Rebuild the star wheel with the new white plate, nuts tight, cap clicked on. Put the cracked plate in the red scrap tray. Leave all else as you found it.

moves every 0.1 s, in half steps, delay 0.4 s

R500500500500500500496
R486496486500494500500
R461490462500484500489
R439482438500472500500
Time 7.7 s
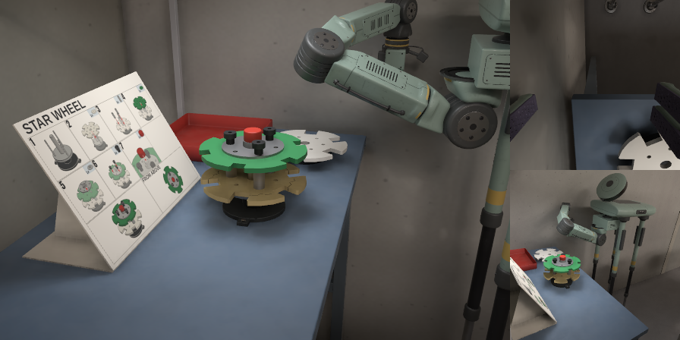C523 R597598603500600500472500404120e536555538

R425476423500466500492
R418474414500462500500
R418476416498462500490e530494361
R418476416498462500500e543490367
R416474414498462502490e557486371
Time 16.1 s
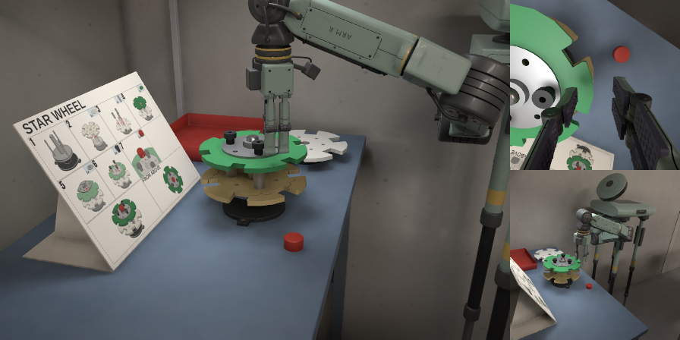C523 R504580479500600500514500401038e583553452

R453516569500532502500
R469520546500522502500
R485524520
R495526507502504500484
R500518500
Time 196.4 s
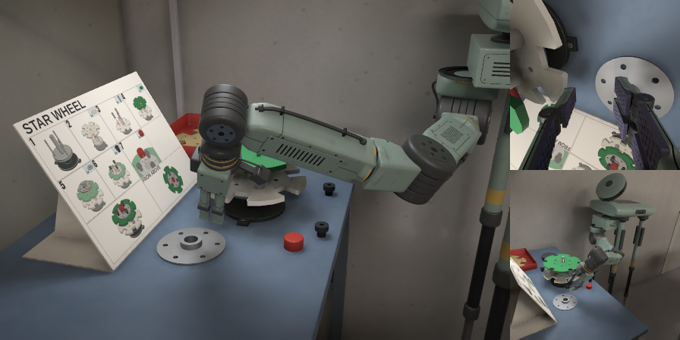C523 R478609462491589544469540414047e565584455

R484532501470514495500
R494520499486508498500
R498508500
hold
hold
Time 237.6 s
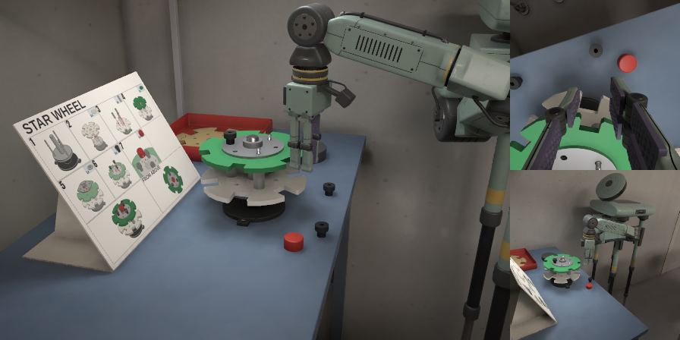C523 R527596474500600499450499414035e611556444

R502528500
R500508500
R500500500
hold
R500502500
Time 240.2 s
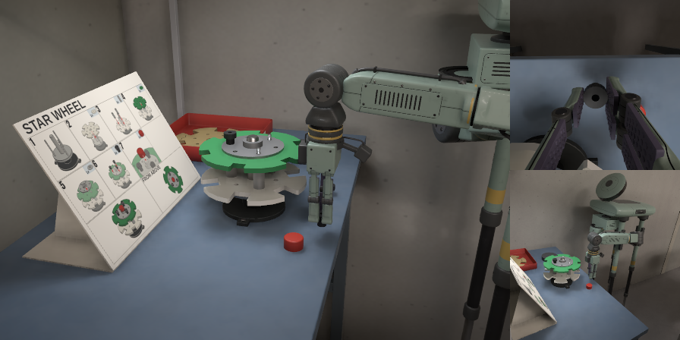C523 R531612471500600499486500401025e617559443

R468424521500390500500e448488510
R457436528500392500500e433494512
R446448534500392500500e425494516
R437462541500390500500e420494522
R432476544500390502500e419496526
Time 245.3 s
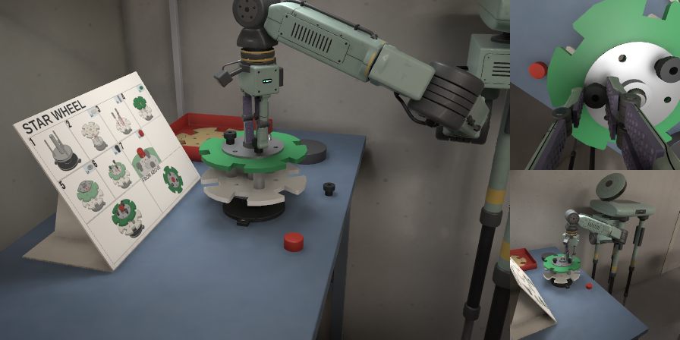C523 R501585490500600500481500598025e577557454

R500500500500388500500
R500500500500380502500
R500500500500380502500
R500498500500382500500e500498502
R500498500500384500500
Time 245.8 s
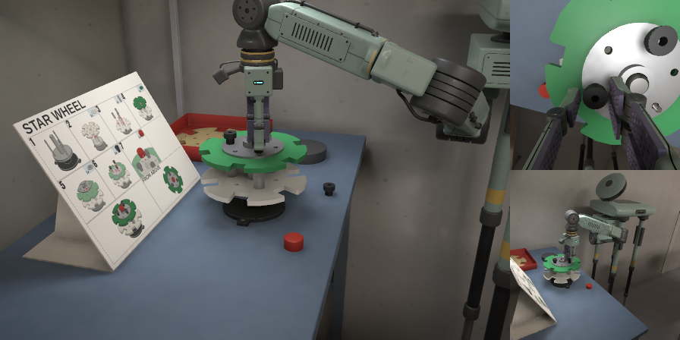C523 R501585490500600500488500599033e578555455

R498500500500380500500e498504500
R500500500500380500500e498506498
R500500500500380500500e498506498
R500500500500382500500e500500500
R500500500500380500500e500500500
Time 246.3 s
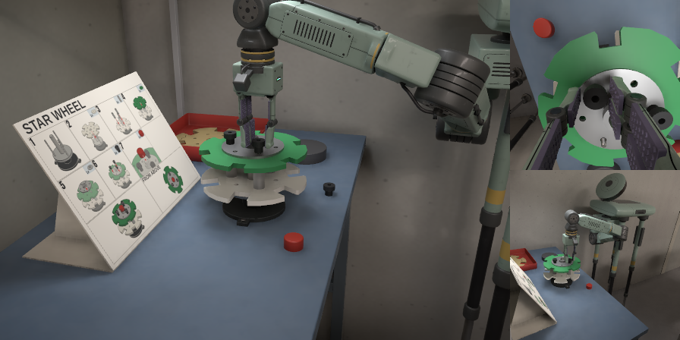C523 R501585490500600500402500521033e580552456

R500500500500382500500e500500500
R500500500500382500500e500500500
R500498500500382500500e500500500
R500498500500380500500e500500500
R500500500500380500500e500500500
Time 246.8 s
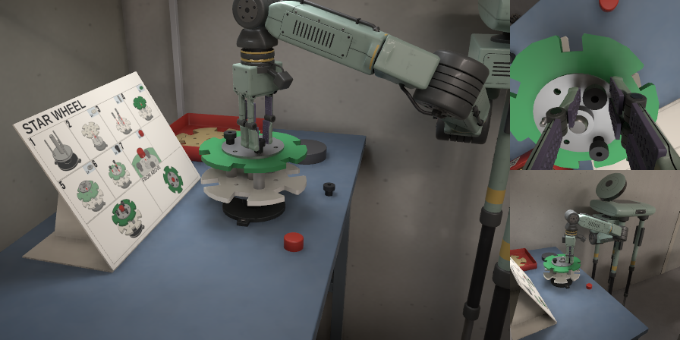C523 R501585490500600500439500420033e579552455

R500502500500380500500e500502500
R500500500500382500500e498502500
R500500500500382500500e498502500
R500500500500380500500e500500500
R500500500500380500486e500500500
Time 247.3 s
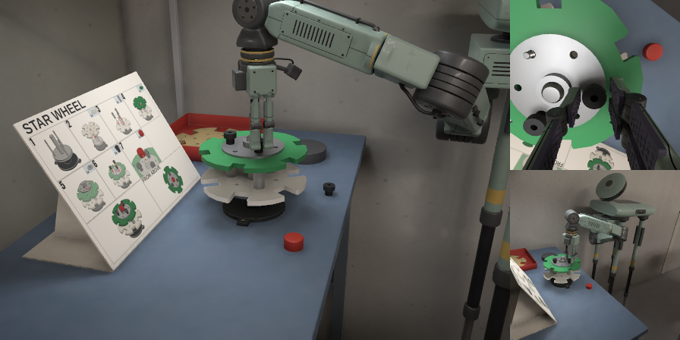C523 R501585490500600500535500406033e579552455

R500500500500380500500e500500500
R500500500500396500500
R500500500500478500500
R500500500498570500500
R500500500500612500500e483532493
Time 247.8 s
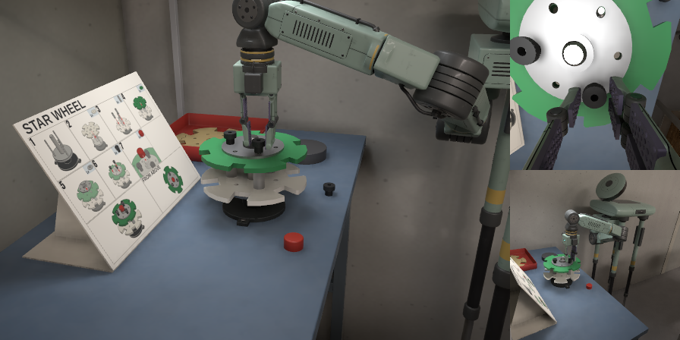C523 R501585490500600501600500501027e579552455

R500500500500620500500e491522494
R500500500500620500500e498504500
R500500500500620500500e502496500
R500500500500622500500e500500500
R500500498500620500500e502498500
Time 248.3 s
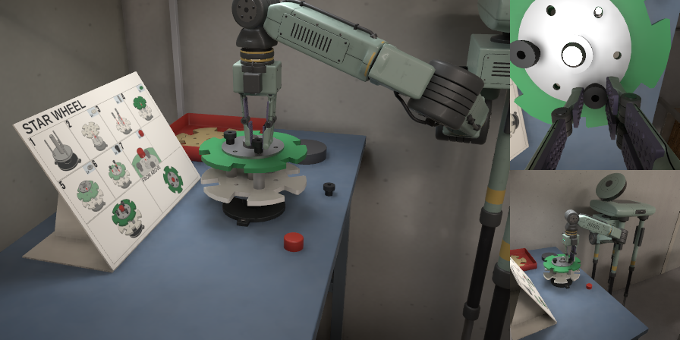C523 R501585490500600500589500454025e577557454

R500500498500620500500e500500500
R500500498500620500500e502494500
R500500498500618500500e498502500
R500500498500620500500e502498500
R500500498500620500500e498502500
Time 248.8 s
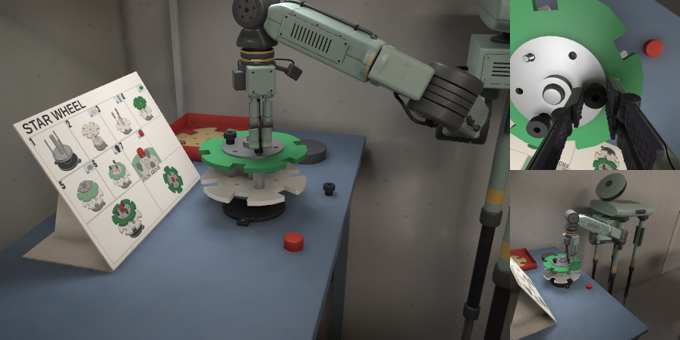C523 R501585490500600500496500400025e577556455

R500500498500622500500e500500500
R500500498500618500500e500500500
R500500498500618500500e498504500
R500500500498618500500e500498500
R500500500500618500500e500498500
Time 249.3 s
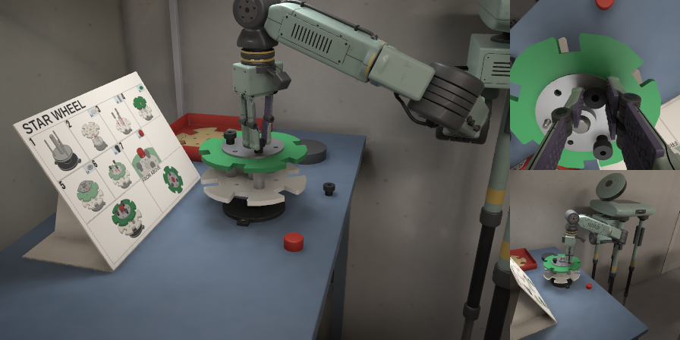C523 R501585490500600500408500460025e578556454

R500500500500618500500e504494501
R500500500500618500500e498504500
R500500500500618500500e502498500
R500500500500622500500e498502500
R500500500500622500500
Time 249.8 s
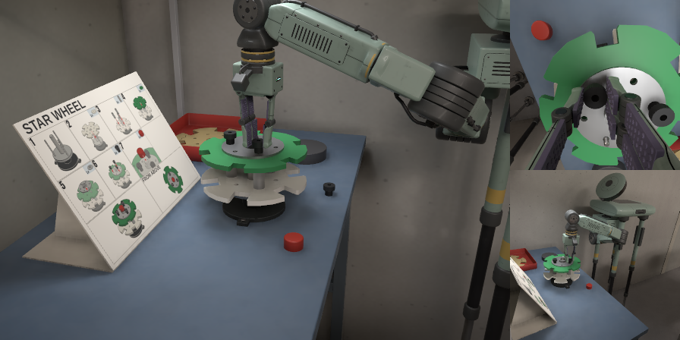C523 R501585490500600500424500565025e578556454

R500500500500614500500e484526498
R500500500500568500500
hold
hold
R500500500500500500500
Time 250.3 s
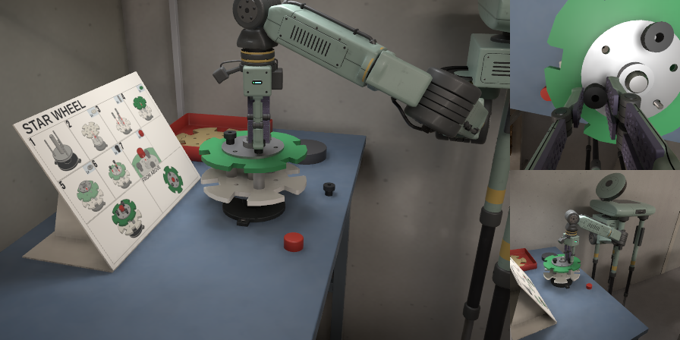C523 R501585490500600500524500597025e576560454

hold
R500500500500492500510
R500500500500452500508
R500500500500408500500e512476504
R500500500500388500500e517466505
R500498500500382500500e517464507
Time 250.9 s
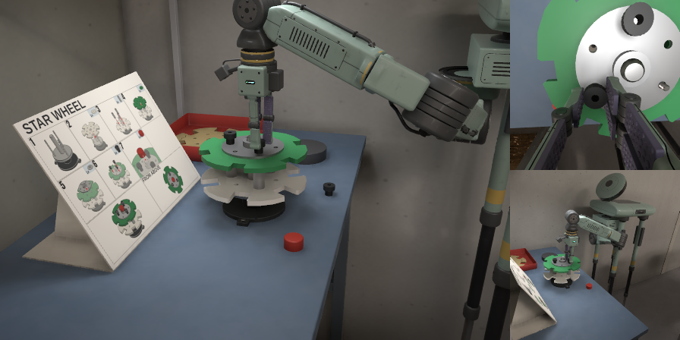C523 R501585490500600501532500595026e576560454

R500500500500382500500
R500500498500384500500
R500500500500384500500e504496501
R500500500500386500500
R500500500500382500500e500500500
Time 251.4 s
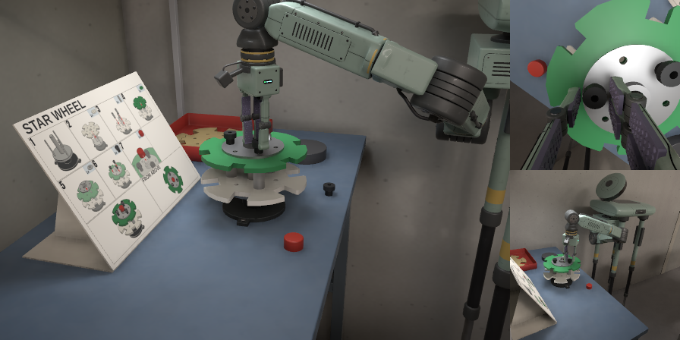C523 R501585490500600500438500578033e579553455

R500500500500382500500e496504499
R500500502500384500500e498504500
R500500500500384500500e500502500
R500500500500382500500e500500500
R500500500500384500500e500500500
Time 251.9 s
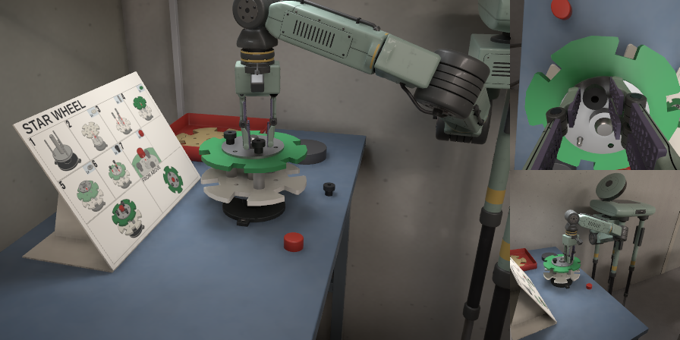C523 R501585490500600500402500481033e580552455

R500500500500384500500e500500500
R500500500500384500500e498502500
R500500500500386500500e500500500
R500500500500382500500e500500500
R500500500500384500500e498502500
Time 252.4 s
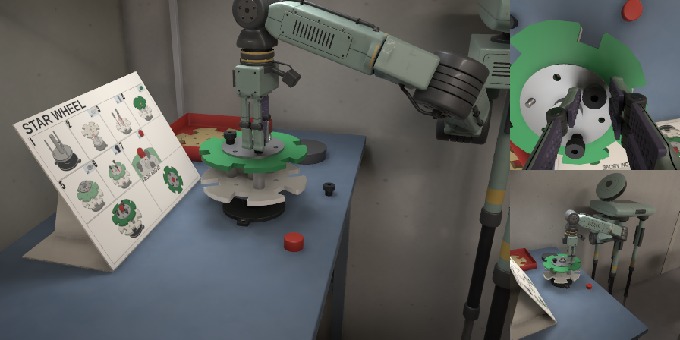C523 R501585490500600500473500404033e579552455

R500500500500382500500e498502500
R500500500500384500500e500500500
R500500500500384500500e500500500
R500500500500382500500e500500500
R500500500500384500486e502498500
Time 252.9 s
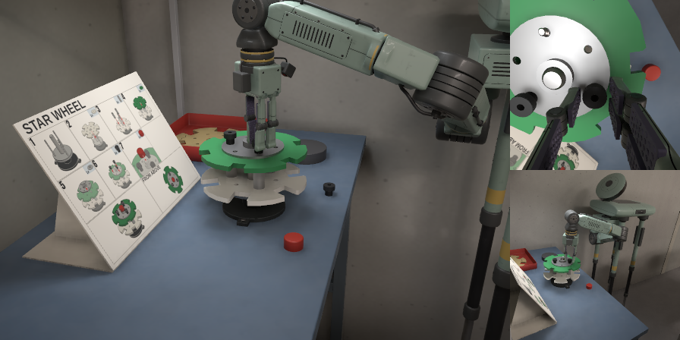C523 R501585490500600500573500432033e579552455

R500500500500382500500e500502498
R500500500500398500500
R500500500500480500500
R502500500500568500500e496512497
R500500500500608500500
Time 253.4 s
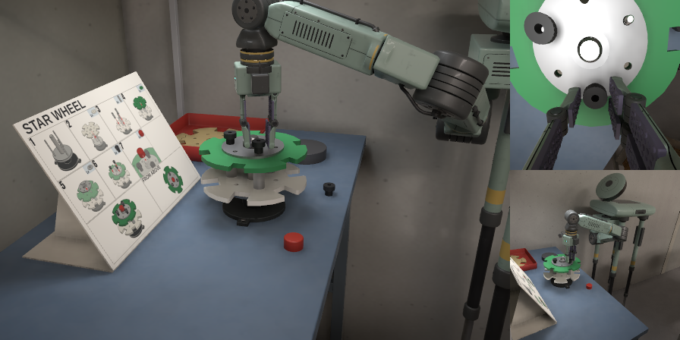C523 R501585490500600500594500534027e579552455

R500500500500618500500e487528494
R500500500500618500500e492516497
R502500500500616500500e502498500
R502500500500616500500e502496500
R500500498500616500500e500502498
